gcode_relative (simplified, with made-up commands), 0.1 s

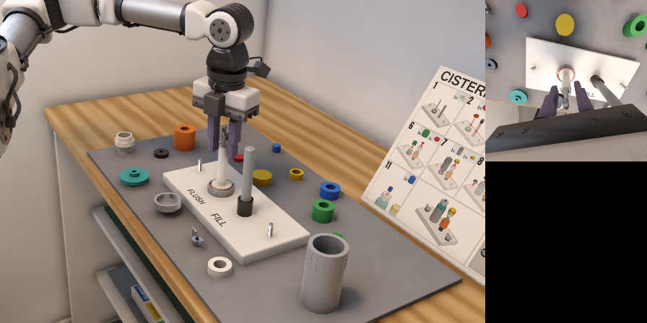R 656 11 124, 0 0 -100, 42 -91 0, 31. Base. Camera 161 -782 595, 50 73 -47, 84 -53 7

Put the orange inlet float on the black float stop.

G91 G1 X0.1 Y1.6 Z17.2 A0.0 B0.0 C0.0 S67.5
